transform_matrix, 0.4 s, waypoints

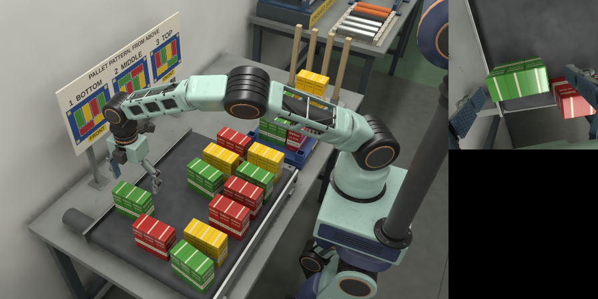R 630 188 139, 0 -1 -100, -100 3 0, 128. Base. Camera 56 843 1065, 29 -66 -69, -91 -41 0
matrix: -0.031 -1.000 -0.005 0.630 -1.000 0.031 -0.007 0.188 0.007 0.005 -1.000 0.139; gripper: 0.128
base: 0.000 0.000 0.000

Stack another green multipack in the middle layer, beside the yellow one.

matrix: -0.078 -0.997 0.001 0.644 -0.997 0.078 -0.001 0.203 0.001 -0.001 -1.000 0.132
